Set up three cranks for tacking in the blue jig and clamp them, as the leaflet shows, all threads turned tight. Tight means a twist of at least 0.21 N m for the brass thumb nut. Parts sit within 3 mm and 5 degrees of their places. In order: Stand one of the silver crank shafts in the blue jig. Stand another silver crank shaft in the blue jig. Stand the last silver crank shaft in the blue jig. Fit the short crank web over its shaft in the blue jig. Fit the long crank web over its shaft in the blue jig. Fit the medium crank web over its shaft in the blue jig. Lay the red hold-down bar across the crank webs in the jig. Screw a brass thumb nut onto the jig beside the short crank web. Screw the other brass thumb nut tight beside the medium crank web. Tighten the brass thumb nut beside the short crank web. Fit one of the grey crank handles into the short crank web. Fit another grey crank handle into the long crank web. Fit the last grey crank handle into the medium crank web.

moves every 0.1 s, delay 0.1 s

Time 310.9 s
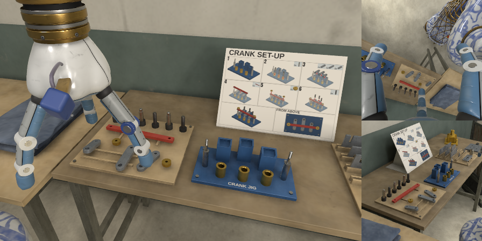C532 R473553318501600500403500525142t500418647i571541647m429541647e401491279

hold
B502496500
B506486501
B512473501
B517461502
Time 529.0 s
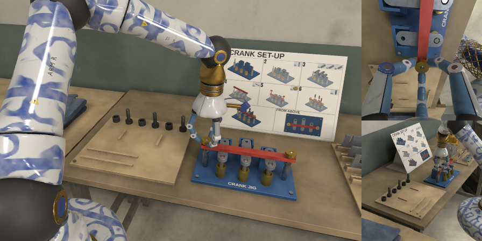C532 R523607395499600500444499417030t500477647i520511647m480512647e452515370

R500500500501443500500
R500499500501444500500m499500500
R500499499501444500500
R500500499501444500500i500501500
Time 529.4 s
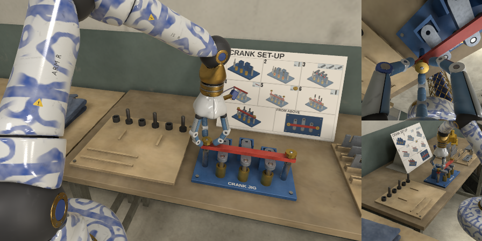C532 R523607395499600500523500403034t500475647i522512647m478512647e457510364

R500500500501444500500
R500499501501444500500m500501500
R500499500501443500500
R500500500501443500500
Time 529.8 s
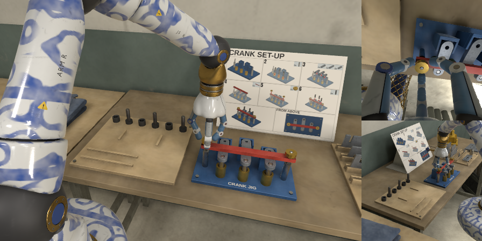C532 R523607395500600500588501452035t500475647i522513647m478513647e462506358

R500500500500444501500e508496492
R500500500500444501500
R500499500501444500500
R500499499501444500500
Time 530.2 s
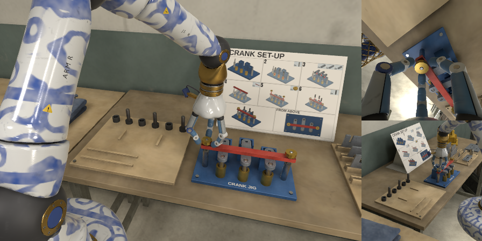C532 R523607395499600500594501534035t500475647i522513647m478513647e466504354

R500500499500444500500
R500500500500444500500
R500499500501444501500
R500500500501444501500
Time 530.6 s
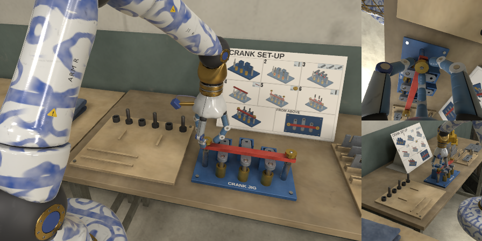C532 R523607395500600500538500592035t500475647i522513647m478513647e470502350

R501500500501444500500
R500500500501443500500
R500499500500443500500
R500500500500444500500
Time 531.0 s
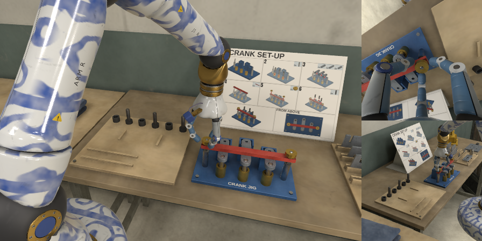C532 R523607395499600500456499590035t500475647i522513647m478513647e474502346

R500500500501444500500
R500500500501444501500
R500500500500444500500e506501495
R500500500500444500500
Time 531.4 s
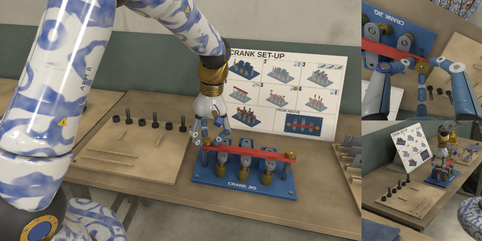C532 R523607395499600500404499528035t500475647i522513647m478513647e478501343

R499499500501444500500
R500499500501444501500
R500500500501446500500
R500500500500464500500
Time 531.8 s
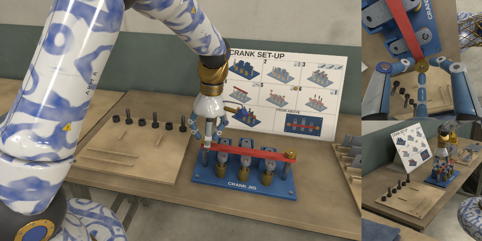C532 R523607395499600500415499448035t500475647i522513647m478513647e481502340

R500500499500486500500
R500500500
hold
Rt500502500i498498500m502498500
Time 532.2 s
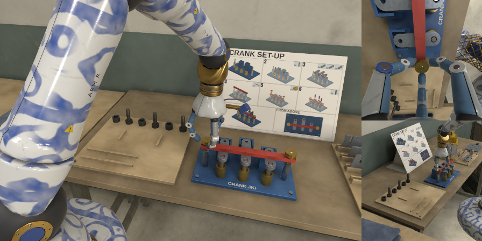C532 R523607395499600500428499431035t500475647i522513647m478513647e482502339

Rt500505500i495497500m504497500
Rt500505500m504497500
R500500501t500505500i496497500m505497500
R500499501500501500500t500504499i495497498m505497498
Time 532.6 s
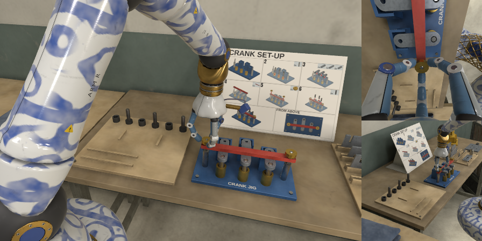C532 R523607395499600500428500431027t500479647i519511647m481511647e482502339

Rt500507496i489494494m510494495
R500500500500503500500t500508496i488493493m511494494
R500500500500521500500t500507496i489494494m509495495
R500499500500543500500t500508497i488493494m510494495
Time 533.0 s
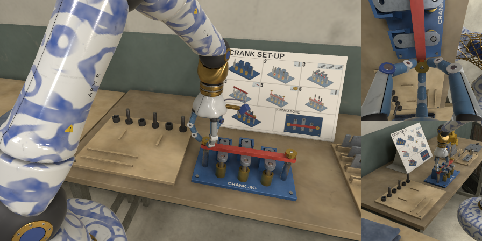C532 R523607395499600500424499435024t500480646i518510646m483510646e482502339

R500499500499554500500t500509496i486493493m512492494
R500499501499556500500t500511495i484492491m514491492
R500499501499556499500t500513494i482491490m515490491
R500499500499556499500i480490490m516489491
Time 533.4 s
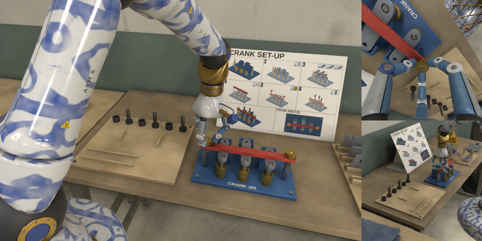C532 R523607395499600500400499508024t500480646i518510646m484510646e480502341

R500499500500556500500
R500499500500557500500t500514494e490500510
R500499500499557500500
R500499501499556500500
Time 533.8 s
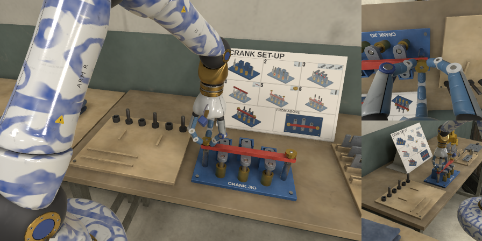C532 R523607395499600500439499579023t500480646i517509646m483509646e476502345

R500499500499556500500
R500499500499556500500i482491490m516491491
R500499500499556500500
R500499500500556499500
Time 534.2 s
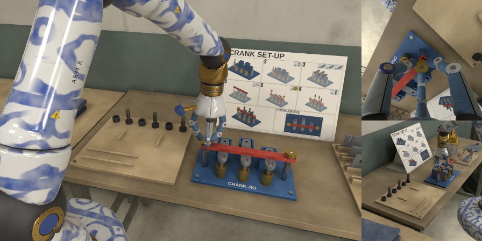C532 R523607395499600500518500598023t500480646i517509646m483509646e472502348

R500500500499557499500t500513494i483492491m515491492
R500499500499557500500
R500499501500556500500
R500500500500556500500
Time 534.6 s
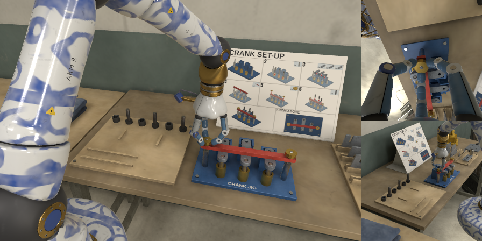C532 R523607395499600500585501552023t500480646i517509646m483509646e468503352

R500500500499556500500e488505513
R500499501499556500500
R500499501499557499500
R500500500499557500500
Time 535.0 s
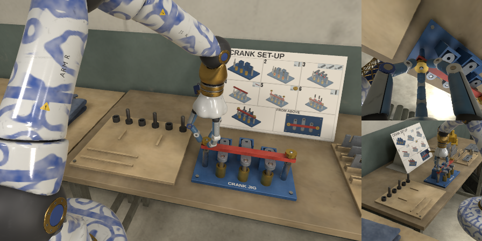C532 R523607395499600500596501472023t500480646i516510646m482509646e464505357

R500500500499556500500
R500499501499556500500i485490491m517492491
R500500501499556499500
R500500500499556499500
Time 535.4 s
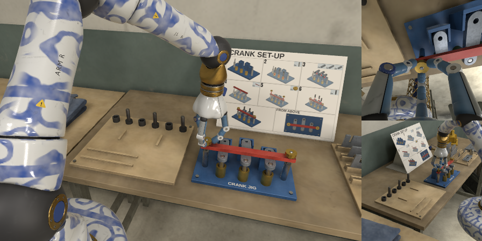C532 R523607395499600500544500410023t500481646i517510646m482510646e459508362

R500499500500556500500
R500499500500557500500e488513515
R500500500499557500500i482490490m516489490
R500500501499554500500
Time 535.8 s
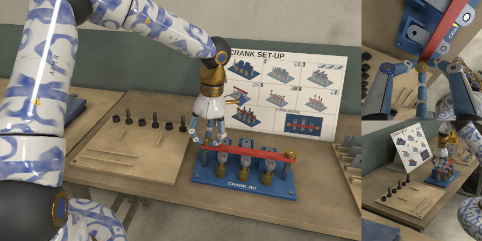C532 R523607395499600500462500407023t500481646i518510646m483511646e454512367

R501499501499535500500
R500499500499513500500
R500499500500502500500
hold
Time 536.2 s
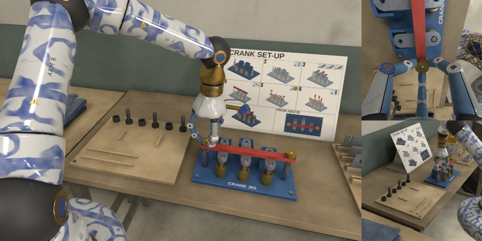C532 R523607395499600500428499431023t500481646i518509646m484511646e451516371

hold
Ri482492491m514489492
Rt500505498i492496497m506495497
Rt500499500i500499500m500501500
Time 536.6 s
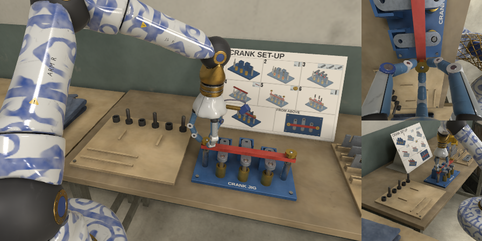C532 R523607395499600500428499431023t500481646i518510646m483510646e451516371

R500499500500496500500t500499500i501500500m500501500
R500500500500477500500t500498500i501500500m499501500
R500500500501456500500t500498500i502500500m499501500
R501500500501446500500t500497499i502501499m498502499
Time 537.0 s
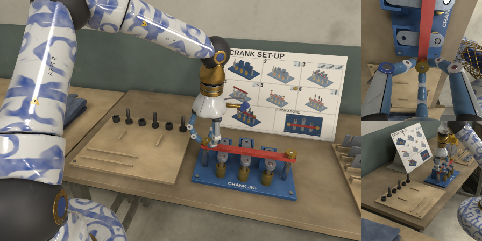C532 R523607395499600500446500416028t500478646i520511647m481512646e452515370

R500500500501444500500t500498500i502501499m498501499
R500499500501444500500
R500499499501444500500i501500500
R500500500501444500500t500499500i501500500
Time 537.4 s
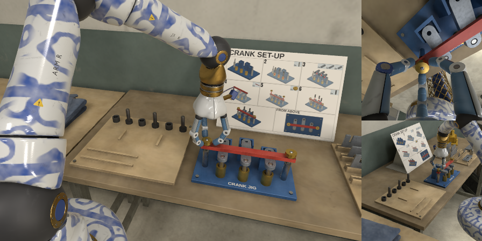C532 R523607395499600500525500403033t500476646i522512646m479513646e457510364

R500500500500443500500i500501500m499500501e509494490
R500499500500443500500
R500500500501444500500t500499501m499500501
R500500500501444501500m499500500
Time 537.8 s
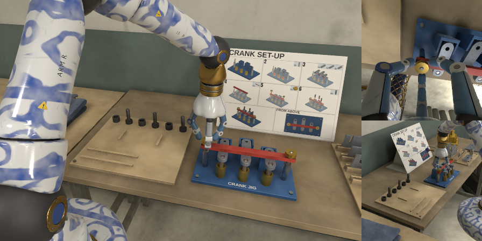C532 R523607395500600500589500455034t500475646i522513646m478513646e461507359

R500500500501444501500
R500499500501444500500
R500499499501444500500
R500499500500444500500
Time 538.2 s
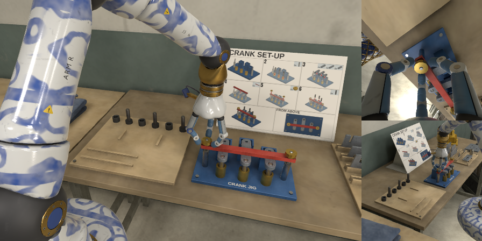C532 R523607395499600500594500535035t500474647i522513646m478513646e466504354

R500500500500444500500
R500500500501444500500
R500500500501444501500
R500500500500443501500
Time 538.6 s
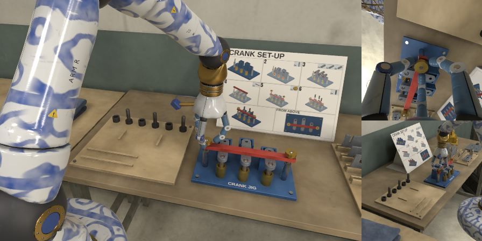C532 R523607395500600500536500593035t500474647i522513646m478513646e470503349

R500500500500447500500
R500500500501467500500
hold
R500499500500498500500
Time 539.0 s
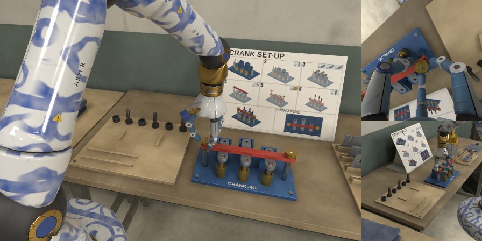C532 R523607395499600500476500597035t500474647i522513646m478513646e474502347

hold
hold
hold
hold
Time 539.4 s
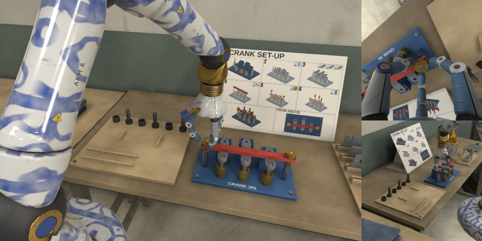C532 R523607395499600500476500597035t500474647i522513646m478513646e474502346

R500500500
hold
hold
hold
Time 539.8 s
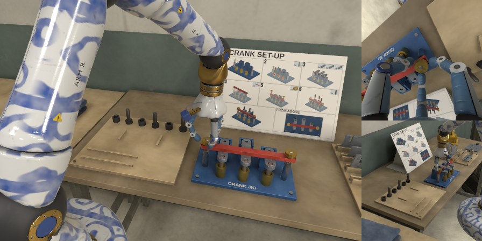C532 R523607395499600500476500597035t500474647i522513646m478513646e474502346

hold
R500500499t500506499i496498500m504498500
R500500499500501500500m508495500
Rt500506500m504498500
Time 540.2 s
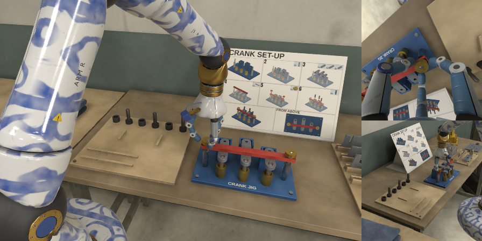C532 R523607395499600500476500597031t500477647i520512646m479512646e474502346

R500500500t500499500i496498500m504498500
Rt500503499i496497499m505497498
Rt500512494i485491492m516490491
Rt500518492i480488488m522487487
